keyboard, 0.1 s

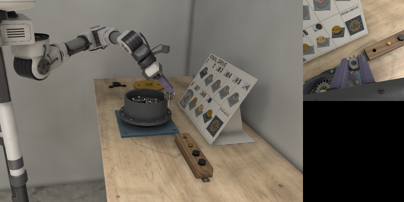R 83 371 1055, 65 76 -1, -1 0 -100, 22. Base. Camera 574, 1 37 93, 100 -4 0

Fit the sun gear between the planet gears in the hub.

> a15 r4 w17 q3 x11
